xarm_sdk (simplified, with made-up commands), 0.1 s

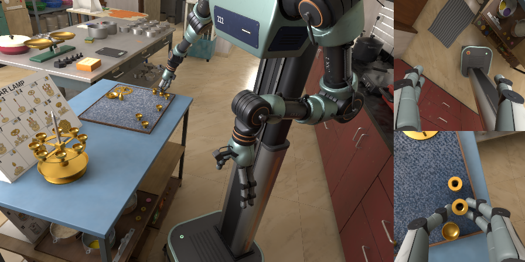R 52 -751 834, 21 -27 -94, -77 -63 0, 18, tips 0 -19 145, 12 19 146, -12 14 146. L 202 236 1017, 1 0 -100, -1 -100 0, 126, tips 0 75 145, 12 -74 147, -12 -74 147. Base. Camera 571 646 1526, -41 -73 -55, -90 43 10
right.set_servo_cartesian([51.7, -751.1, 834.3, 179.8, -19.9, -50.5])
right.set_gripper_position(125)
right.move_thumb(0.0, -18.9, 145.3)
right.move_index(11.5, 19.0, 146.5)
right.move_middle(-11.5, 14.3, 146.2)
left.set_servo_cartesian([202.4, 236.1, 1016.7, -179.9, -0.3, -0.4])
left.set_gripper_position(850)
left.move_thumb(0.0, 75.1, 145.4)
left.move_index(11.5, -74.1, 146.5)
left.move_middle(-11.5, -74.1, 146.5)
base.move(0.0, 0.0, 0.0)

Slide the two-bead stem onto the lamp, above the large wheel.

right.set_servo_cartesian([52.1, -751.3, 834.9, 179.8, -20.0, -50.5])
right.set_gripper_position(23)
right.move_thumb(0.0, -11.8, 142.6)
right.move_index(11.5, 12.7, 144.4)
right.move_middle(-11.5, 9.7, 144.5)
